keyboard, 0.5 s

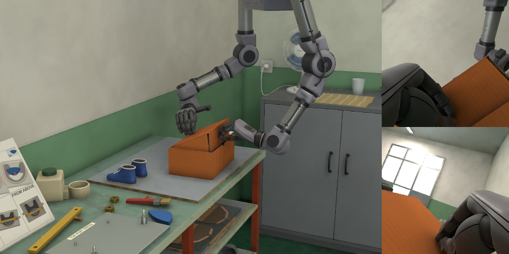R 2 538 1898, 13 69 -71, -27 -67 -69, 0, tips 13 48 121, 21 53 126, 5 54 127, -11 51 122, -29 52 109. L 121 541 1846, -79 47 41, 42 88 -21, 0, tips 14 -37 125, 21 -53 125, 5 -51 125, -11 -54 122, -29 -50 109. Base. Camera 686, 0 26 96, 100 1 0

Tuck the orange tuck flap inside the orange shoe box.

R> f5 thumb 0 5 -3 index 0 -3 -1 middle 0 -1 -1 L> d10 f5 s5 z3 index 0 -1 0
